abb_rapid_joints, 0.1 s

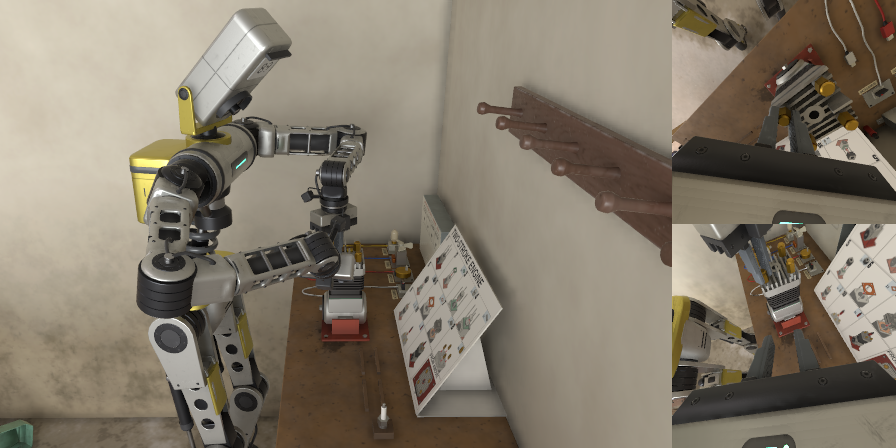R joints 64 72 -76 123 -63 50 -55, 350 -131 250, 1 77 -64, 100 -1 0, 28. L joints 85 25 -91 119 -95 90 -129, 325 41 222, 0 0 -100, 68 73 0, 16. Torso joints 483. Base. Camera 522 -1214 830, -14 91 -38, 99 15 1
T_ROB_R: MoveAbsJ [63.8,71.8,-75.8,122.9,-63.4,49.8,-55.4], vmax, fine, tool0;
T_ROB_R: g_MoveTo 28.2;
T_ROB_L: MoveAbsJ [85.3,24.9,-90.7,119.1,-94.8,89.8,-129.1], vmax, fine, tool0;
T_ROB_L: g_MoveTo 16.3;
Set_torso [483.3];
Set_base [0.0,0.0,0.0];

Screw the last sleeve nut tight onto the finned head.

T_ROB_R: MoveAbsJ [63.8,71.8,-75.8,122.9,-63.5,49.8,-55.3], vmax, fine, tool0;
T_ROB_L: MoveAbsJ [85.8,25.0,-91.1,119.0,-94.6,89.4,-151.9], vmax, fine, tool0;
T_ROB_L: g_MoveTo 0.3;
Set_base [0.1,0.0,0.0];
